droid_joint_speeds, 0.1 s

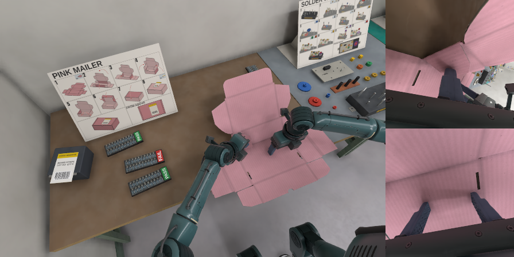R joints 61 25 -72 91 64 -95 61, 469 -87 815, 1 0 -100, 0 -100 0, 79. L joints 51 38 -64 93 84 -45 59, 524 46 845, 27 -72 -64, 22 -60 77, 0. Torso joints 360. Base. Camera 228 334 1572, 51 -15 -85, -35 -94 -5

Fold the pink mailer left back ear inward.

[0.00, 0.00, 0.00, 0.00, 0.00, 0.00, 0.00, 0.28, 0.03, -0.13, -0.01, -0.17, 0.01, -0.01, -0.07, 1.00, 0.000, 0.000, 0.000, 0.00]
